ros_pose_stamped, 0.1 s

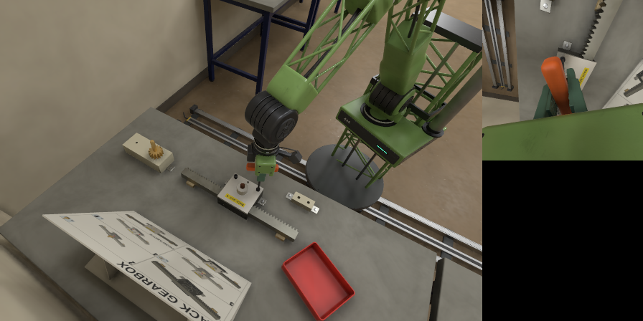R 811 71 127, 0 1 -100, 57 82 0, 17. Base. Camera 1104 368 763, -35 -48 -81, -84 55 4
pose: {position: {x: 0.8107, y: 0.0711, z: 0.1273}, orientation: {x: -0.299, y: -0.954, z: -0.003, w: 0.002}}
gripper: {position: 0.0168}
base: {forward: 0.0000, left: 0.0000, turn_left: 0.000}

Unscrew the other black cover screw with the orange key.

pose: {position: {x: 0.8109, y: 0.0712, z: 0.1261}, orientation: {x: -0.128, y: -0.992, z: -0.003, w: 0.003}}
gripper: {position: 0.0000}
base: {forward: 0.0000, left: -0.0001, turn_left: 0.000}
